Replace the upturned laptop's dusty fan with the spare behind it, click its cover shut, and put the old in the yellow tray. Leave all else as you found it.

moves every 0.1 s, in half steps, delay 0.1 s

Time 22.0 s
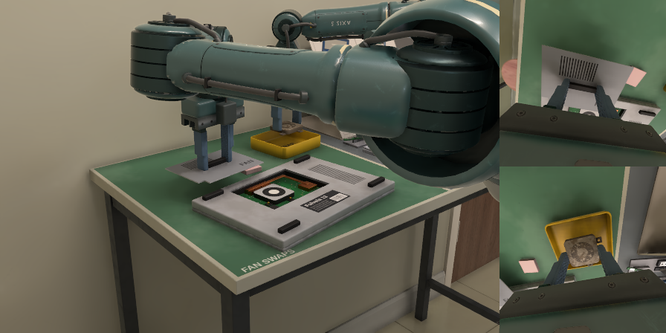C521 R521590549500600499571501571054e593530531 L485590490498600500571501570048e476528416

L599500469
L593502469
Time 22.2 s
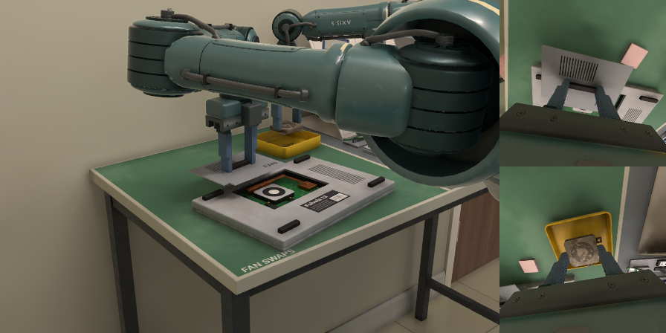C521 R521590549500600500571501571054e593530531 L496590486498600500571501571048e476527415

L583502473
L557514483
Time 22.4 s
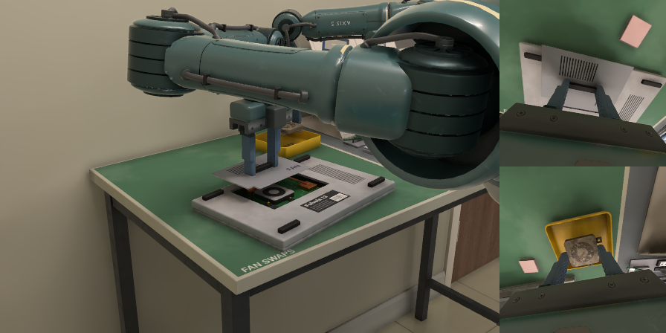C521 R521590549500600500571501571054e593531531 L506590483499600500571501571048e476527415

L530524493
L511518497
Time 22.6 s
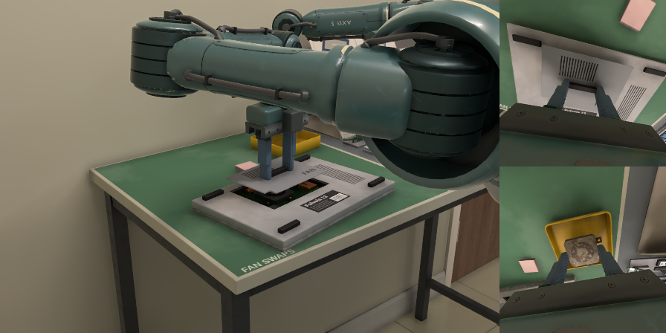C521 R521590549500600500571501571054e593531531 L511592481499600500571501571048e476527416

hold
L500500500
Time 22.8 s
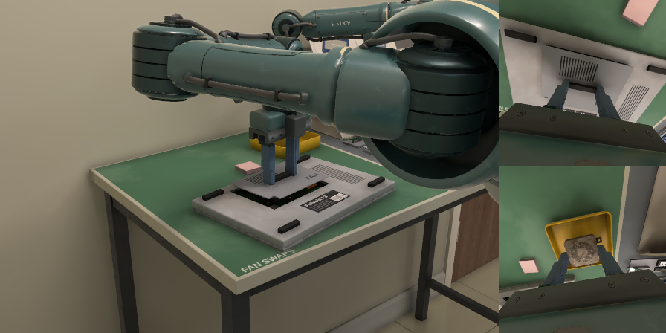C521 R521590549500600500571501571054e593531531 L512594481499600500571501571048e476528417

hold
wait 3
L499510499
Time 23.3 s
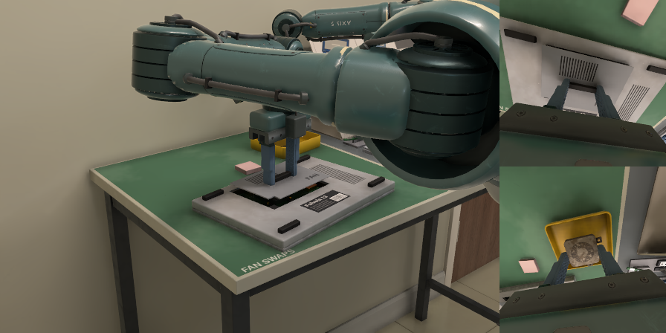C521 R521590549500600500571501571054e593531531 L512594481499600500571501571048e476529417

L499518499
L500518500
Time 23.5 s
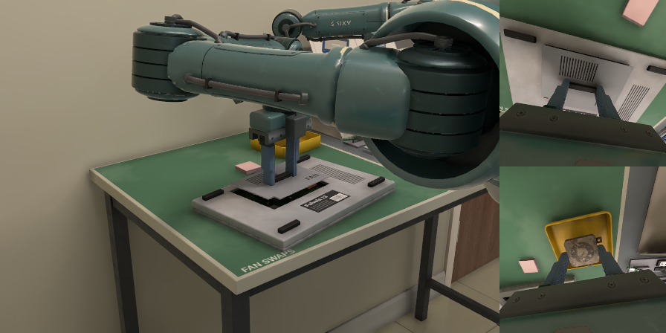C521 R521590549500600500571501571054e593531531 L512595481499600500571501571048e476529417

L500514500
L500516500
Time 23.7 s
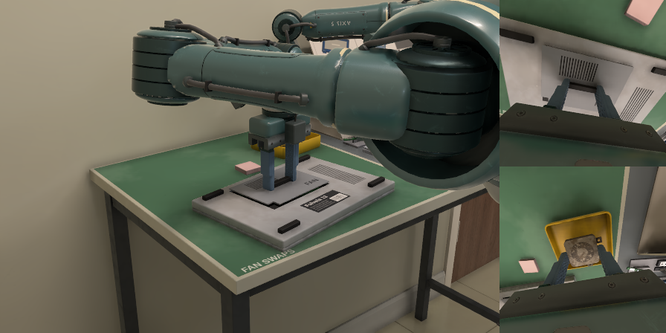C521 R521590549500600500571501571054e593531531 L512597481499600500571501571048e476530417

L500520500
L500528500
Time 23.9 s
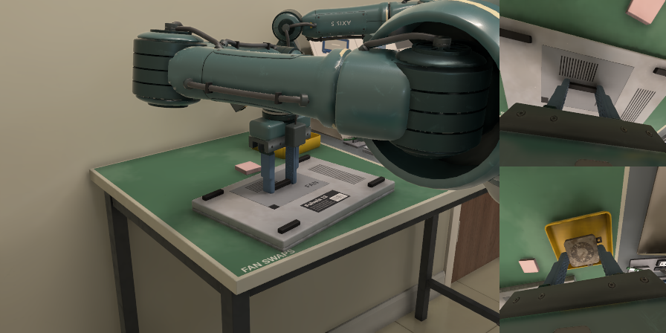C521 R521590549500600500571501571054e593531531 L512598481499600500571501571048e476531417

L500538500
hold
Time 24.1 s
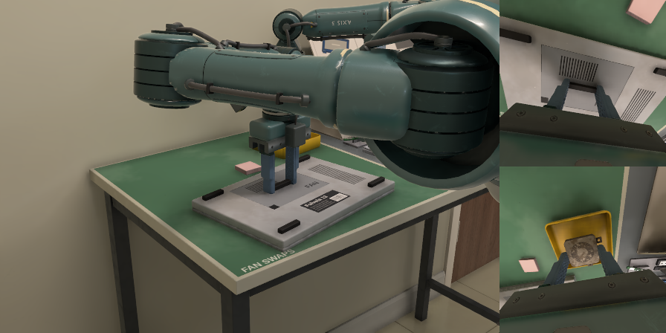C521 R521590548500600500571501571054e593530531 L512598481499600500571501571048e476531417

L500540500
hold
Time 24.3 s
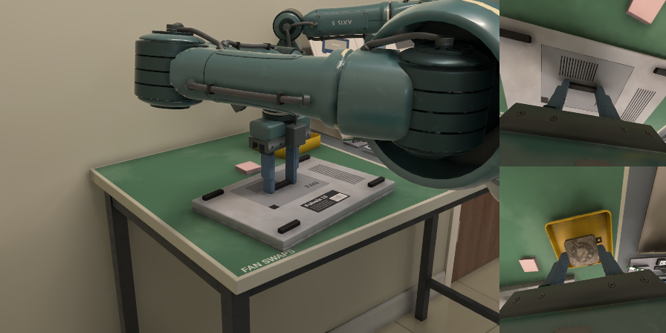C521 R521590548500600500571500571054e593531531 L512598481499600500571501571048e476531417

hold
R500518500500504500500 L500532500
R500534497500508500500 L500526500e500504500
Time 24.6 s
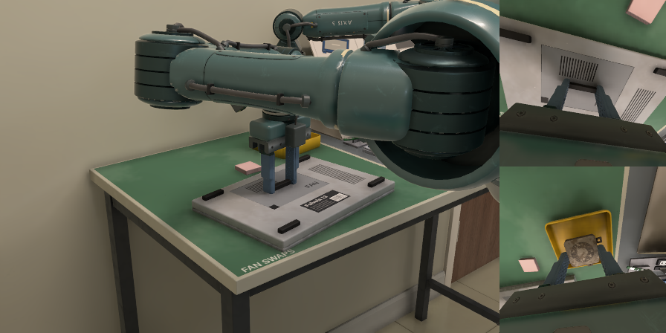C521 R521590548500600500571500571054e593531531 L512598481499600500571501571048e476531417

R501542499500508500500 L500518500
R500542500 L500510500
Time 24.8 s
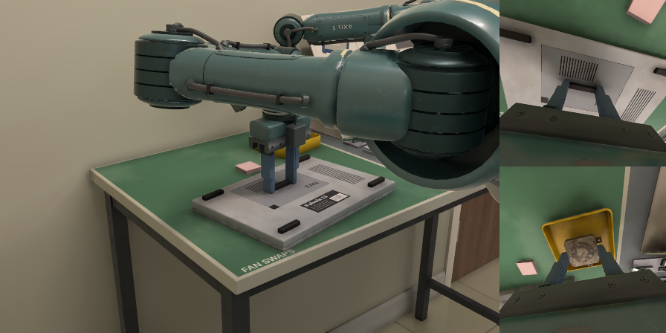C521 R521593548499600500573500569054e594532531 L512598481499600500571501571048e476531417

R499534501 L500502500
R499522501 L500496500
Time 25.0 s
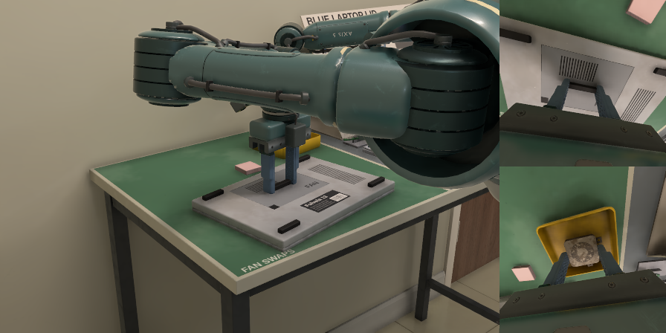C521 R522598548499600500574500567054e594534531 L512598481499600500571501571048e476530417

R500510500
hold
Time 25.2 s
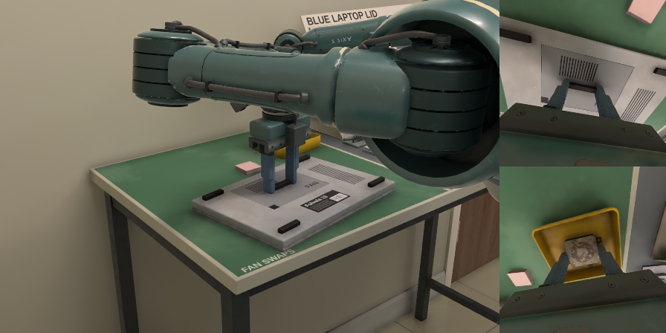C521 R521600548500600500574500567055e593535531 L512598481499600500571501571048e476530417

hold
R500502500
R500500500500500500511 L499498501500500500515
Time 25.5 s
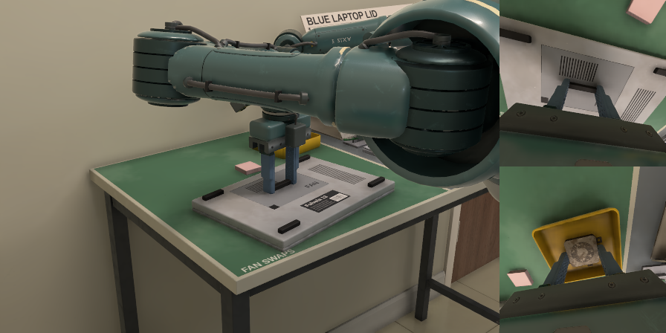C521 R521600548500600500574500567054e593535531 L512598481499600500571501571048e476530417

hold
hold
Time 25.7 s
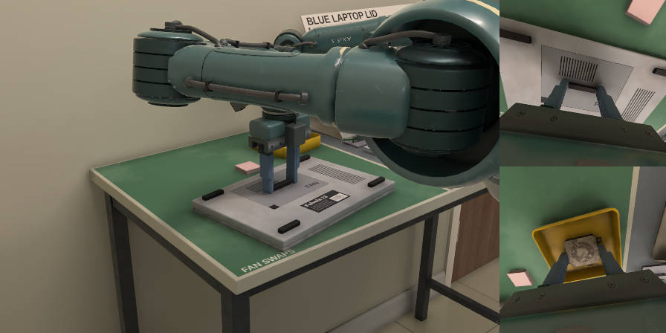C521 R521600548500600500574500567061e593535531 L512598481499600500571500571058e476530417

L501502499
R500498500 L501500499
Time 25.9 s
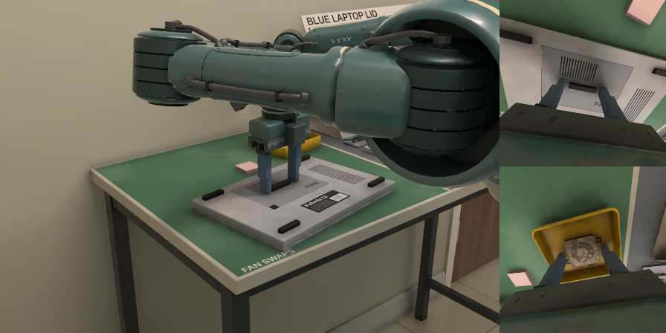C521 R521600548500600500574500567065e593535531 L512597481499600500571501571063e476530417

R500484500 L500486500
R500466500 L499470499
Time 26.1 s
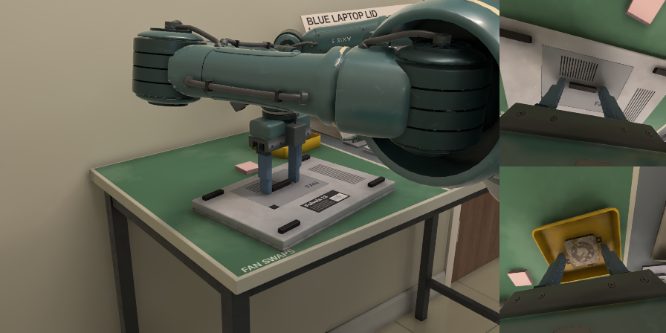C521 R521600548500600500574500567065e593535531 L512597481499600500571501571063e476530417

R501446499 L499450493
R504434496 L499440484
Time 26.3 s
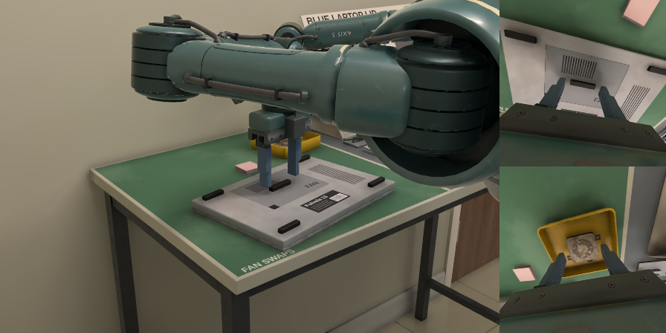C521 R521595548500600500574500567065e594533531 L512593481499600500571501571063e476529417

R513432487 L499440473
R523442477 L496448465e489466469
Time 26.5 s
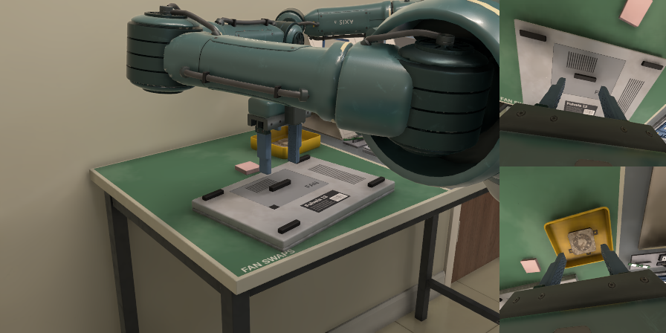C521 R523586547499600500574500567065e596528532 L512584478499600500571501571063e475524413

R523458477 L496460467
R517474483 L497474477
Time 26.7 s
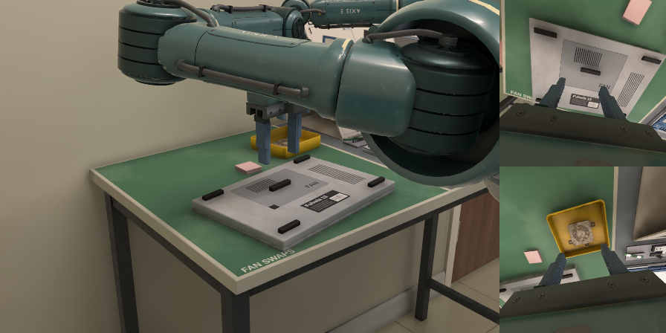C521 R525582545499600500574500567065e598527532 L511580475499600500571500571063e474522411

R508488491 L499488490
hold
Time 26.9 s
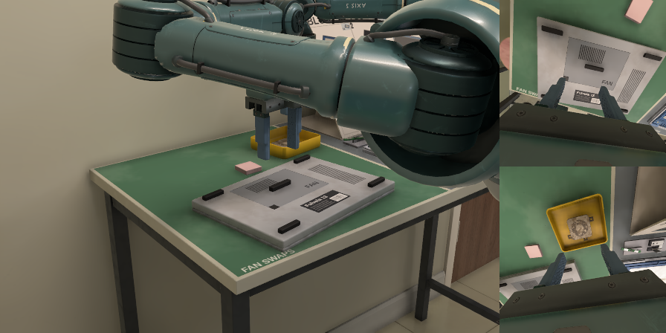C521 R526579543499600500574500567065e600525533 L511578473499600500571500571063e473520409

hold
hold
hold
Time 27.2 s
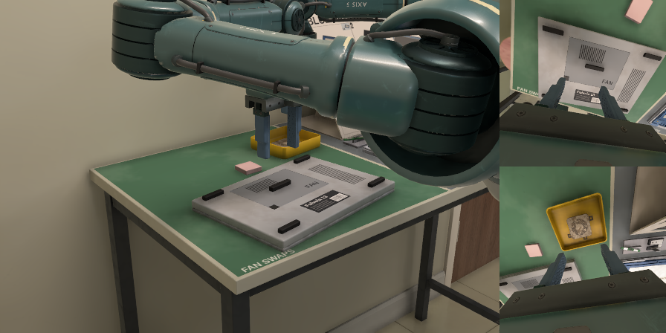C521 R526579543499600500574500567065e601525533 L511578473499600500571501571063e473520409

hold
R501502499
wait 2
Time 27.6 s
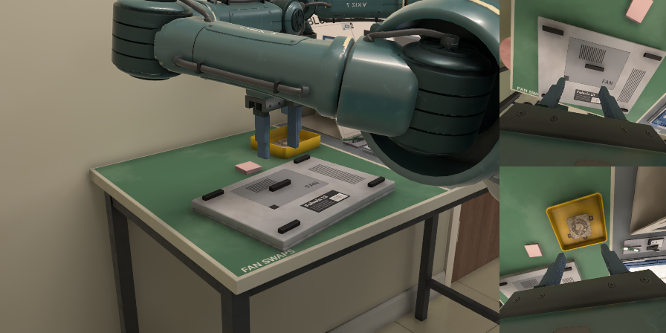C521 R527579543500600500574500567065e601525533 L511578473499600500571501571063e473520409

hold
hold
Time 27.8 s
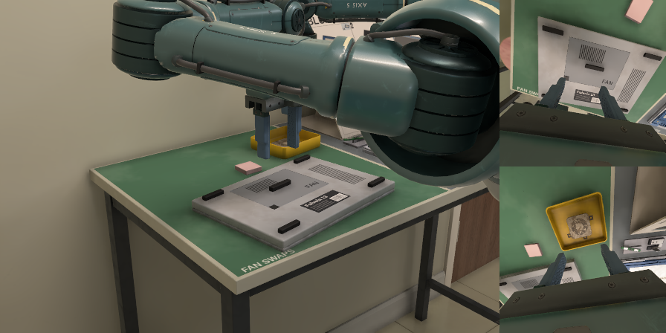C521 R527579543500600500574500567065e601525533 L511578473499600500571501571063e473520409

hold
hold
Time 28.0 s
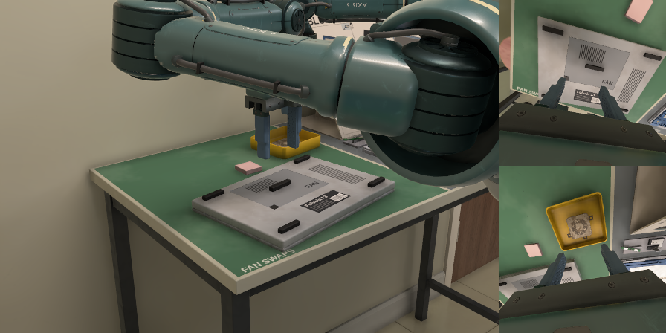C521 R527579543500600500574500567065e601525533 L511578473499600500571501571063e473520409

hold
hold
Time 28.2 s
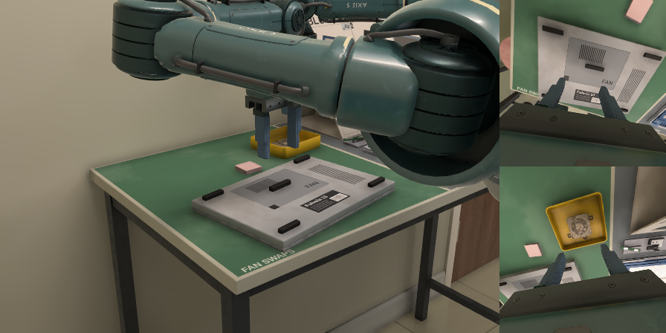C521 R527579543500600500574500567065e601525533 L511578473499600500571501571063e473520409

hold
hold
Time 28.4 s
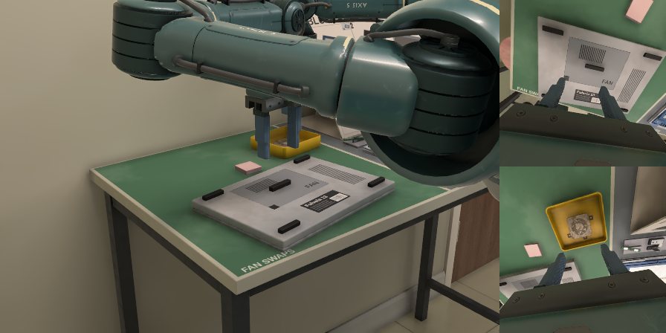C521 R527579543500600500574500567065e601525533 L511578473499600500571501571063e473520409

done
